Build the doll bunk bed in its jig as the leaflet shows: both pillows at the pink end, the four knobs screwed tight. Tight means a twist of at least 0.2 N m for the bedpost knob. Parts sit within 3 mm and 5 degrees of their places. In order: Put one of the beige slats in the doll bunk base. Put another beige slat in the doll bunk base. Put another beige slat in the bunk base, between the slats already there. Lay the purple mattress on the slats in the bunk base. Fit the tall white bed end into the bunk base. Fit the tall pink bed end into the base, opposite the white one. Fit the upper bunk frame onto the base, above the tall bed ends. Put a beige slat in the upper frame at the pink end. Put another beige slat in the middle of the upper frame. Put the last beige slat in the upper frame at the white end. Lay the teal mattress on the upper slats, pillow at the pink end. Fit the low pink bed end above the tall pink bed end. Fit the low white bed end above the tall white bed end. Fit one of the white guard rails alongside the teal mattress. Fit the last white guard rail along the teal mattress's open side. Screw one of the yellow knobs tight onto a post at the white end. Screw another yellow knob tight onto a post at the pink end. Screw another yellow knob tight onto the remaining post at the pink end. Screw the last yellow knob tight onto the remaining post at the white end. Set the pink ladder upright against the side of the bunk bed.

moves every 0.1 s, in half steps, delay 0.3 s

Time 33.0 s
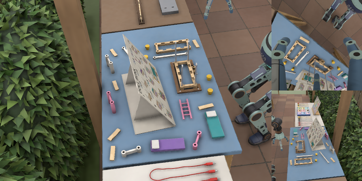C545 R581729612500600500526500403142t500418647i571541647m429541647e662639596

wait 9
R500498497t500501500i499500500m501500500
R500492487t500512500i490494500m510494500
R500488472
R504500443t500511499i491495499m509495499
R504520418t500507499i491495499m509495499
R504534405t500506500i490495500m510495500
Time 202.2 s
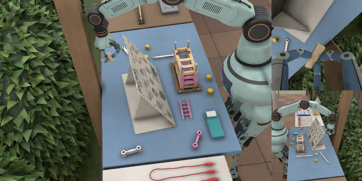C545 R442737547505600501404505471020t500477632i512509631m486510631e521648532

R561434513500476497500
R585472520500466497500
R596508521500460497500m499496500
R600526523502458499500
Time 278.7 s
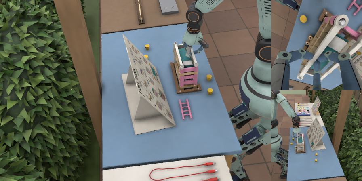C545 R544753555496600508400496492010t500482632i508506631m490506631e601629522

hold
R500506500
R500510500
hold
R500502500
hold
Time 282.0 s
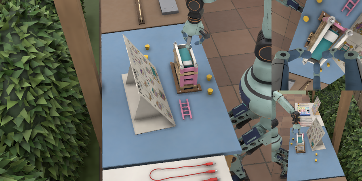C545 R544739555496600508400496492029t500477633i520511633m481511633e611627518

Rt500486510i513507511m487507511
Rt500469515i531518516m468518516
Rt500455513i544526512m455526512
Rt500459505i539523503m461523503
Rt500473499m476514498
Rt500485497
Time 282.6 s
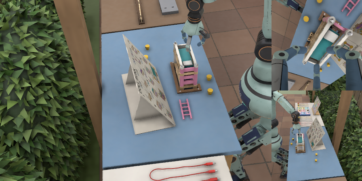C545 R544739555496600508400496492091t500448648i547527649m453527649e611627518

hold
hold
hold
R489490509500496500500t500512500i489494500m510494499
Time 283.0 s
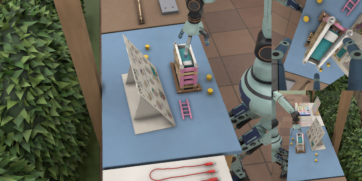C545 R544739555496600508400496492142t500419647i570541646m429541647e611627518

R475482517500492500500t500513500m511494500
R451488534499482498500t500512500i490494500m509495499
R427502550498472497500t500507500i491494500m509495500
R412514560497466500500t500505500i490494500m509494500
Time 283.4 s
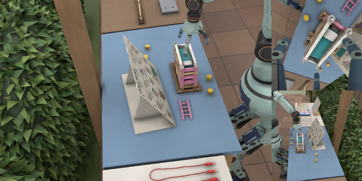C545 R541737557495600508401496490128t500428647i562536647m437536647e610627518

R412518560497464500500t500505500i490494500m510494500
R413520561499464498500t500505500i490494500m509494500
R411522561499464498500t500507500i490494500m510495500
R409524562500464500500t500508500i490494500m510494500
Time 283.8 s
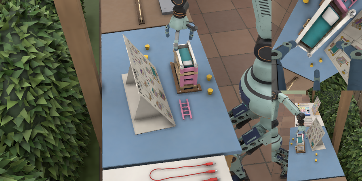C545 R524739569496600504406497466106t500436647i551529647m447530647e592632528

R409526562500462500500t500509500i490494500m510494500
R414532559499464498500t500509500i490494500m510494500
R417544556499464498500t500508500i489494500m510494500
R426564549502462499500t500508500i490495500m511494500
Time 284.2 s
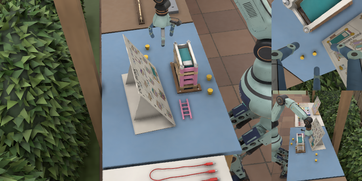C545 R505744582497600502418498442083t500445647i540523647m459524647e574643539

R442582539502462499500t500511500i495498500m505497500
R462592526500466500500t500512500i496498500m505497500
R478590515500470500500t500512500m503498500
R491572505500480500500t500503499i494496498m506497498
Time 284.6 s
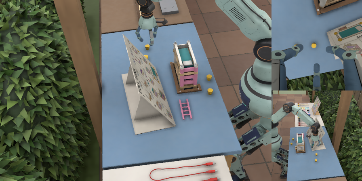C545 R490757593500600500438500422059t500456647i529517647m470517647e558660550

R496548501501490502500t500509497i486492495m515491495
R500522500501496502500t500504499i497498499m504498499
Rt500510498i492495497m509495497
Rt500499502i508504503m493504503
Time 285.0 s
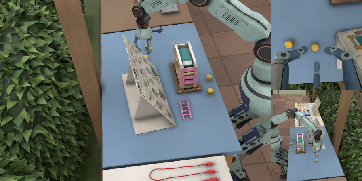C545 R487772595500600499450500413042t500466646i523513645m476514645e552669554

Ri507504502m493504502
R500502500
R498514504t500499500
R498526507
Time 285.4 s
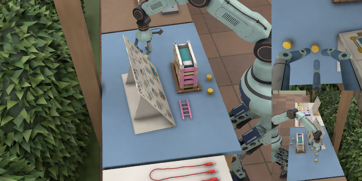C545 R487773595500600500451500413039t500470646i523513646m477513646e552669554

R498540507
R497544505
R498540501
R500526500
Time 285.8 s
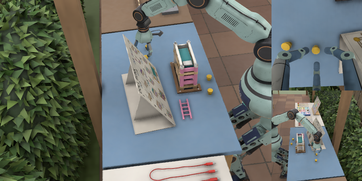C545 R487778596500600500451500413045t500469646i526515646m473515646e550672555

R500514500
hold
hold
hold
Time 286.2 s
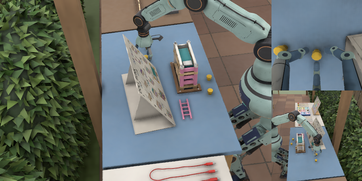C545 R486785596500600500451500413045t500469646i526515646m473515646e549675556

Rt500504500i496498500m504498500
hold
Rt500504500m504498500
Rt500504500i496498500m504498500
Rt500504500m504498500
Rt500504500i496498500m504498500
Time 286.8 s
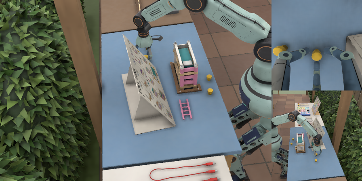C545 R486785596500600500451500413039t500473646i524514646m476514646e549675556

Rt500504500i496498500m504498500
Rt500504500i496498500m504498500
Rt500504500i496498500m504497500
Rt500504500i496498500m504497500
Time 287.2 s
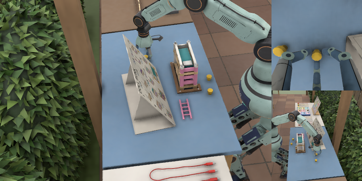C545 R486785596500600500451500413030t500477646i520512646m480512646e549675556

Rt500501500i500499500m501499500
Rt500505498i494496497m507496497
Rt500510495i488492493m513493493
Rt500513493i484490490m516491490
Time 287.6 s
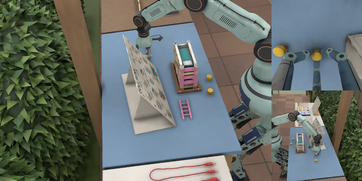C545 R486785596500600500451500413023t500480647i517510647m483510647e549675556

R500496500t500512494i484491491m515491491
R500486500
R502470499500492500500
R503454498500480500500i485491492
